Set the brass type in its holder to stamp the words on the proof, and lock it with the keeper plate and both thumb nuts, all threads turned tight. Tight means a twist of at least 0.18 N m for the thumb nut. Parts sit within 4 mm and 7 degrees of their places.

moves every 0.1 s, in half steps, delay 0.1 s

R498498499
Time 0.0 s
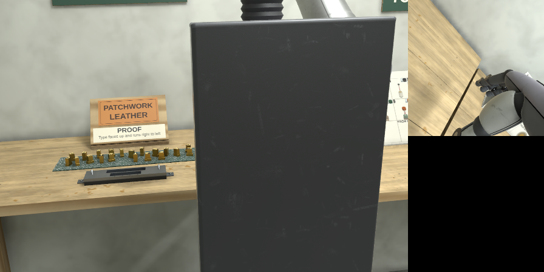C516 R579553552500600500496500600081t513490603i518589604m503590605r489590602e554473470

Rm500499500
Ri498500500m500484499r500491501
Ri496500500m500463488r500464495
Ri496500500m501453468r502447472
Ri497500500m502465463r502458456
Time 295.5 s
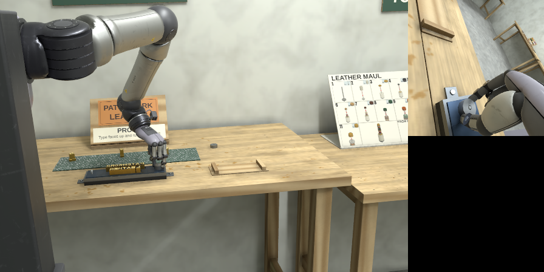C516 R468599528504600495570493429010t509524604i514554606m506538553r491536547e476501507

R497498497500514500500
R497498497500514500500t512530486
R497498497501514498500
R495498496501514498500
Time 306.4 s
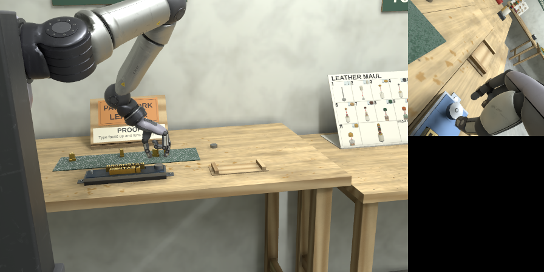C516 R468591527500600500600500508019t513517604i512562605m506536562r491534556e482490498

B511475500
B512473500
B508481500
hold
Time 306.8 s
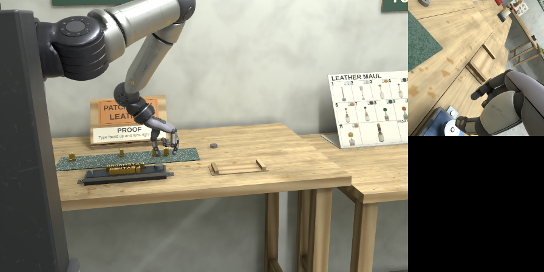C516 R475591532500600500600500508019t513517604i512562605m506536562r491534556e490490503

hold
hold
hold
hold
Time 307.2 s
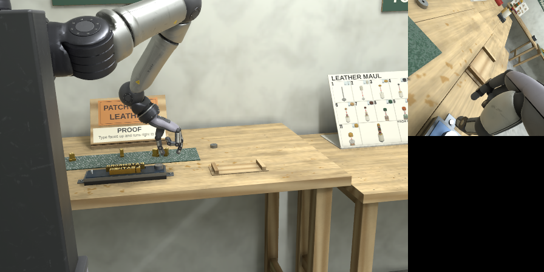C516 R476591533501600500600499508019t513517604i512562605m506536562r491534556e491490504

hold
hold
hold
hold
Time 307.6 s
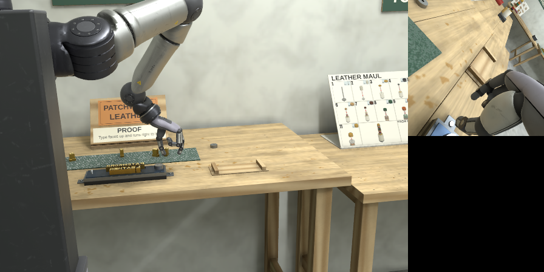C516 R477592533500600500600500508019t513517604i512562605m506536562r491534556e491490504

hold
R500500503t500499500i500501500
R509498518500494500500t500496500i500504500
R520498539500484500500
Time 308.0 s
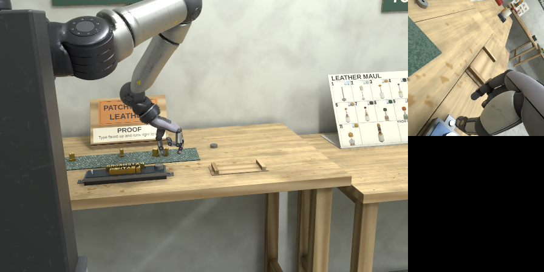C516 R477591533500600500600500508020t513517604i512562605m506536562r491534556e491490504

R538498570500474500500
R554498596500464500500
R564498612500458500500
R567498617500456500500
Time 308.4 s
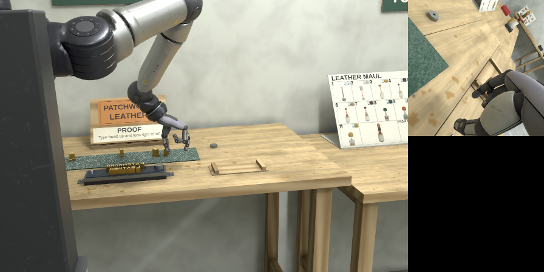C516 R482592542500600500598500519025t512513604i512565605m506536562r491534556e492490504

R567498620501454498500
R567498620501454498500
R567496620501454498500
R567496620501454498500
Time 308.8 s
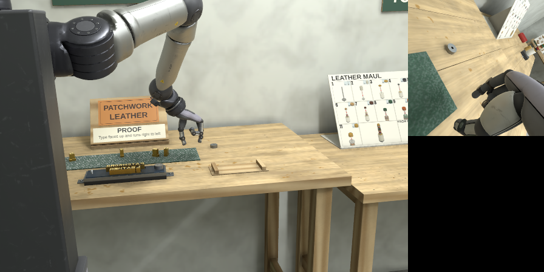C516 R493592561500600499590500543025t512513604i512565605m506536562r491534556e492492505

R567496620503454500500
R566498618502456501500
R557504604502462501500
R544510582503470500500
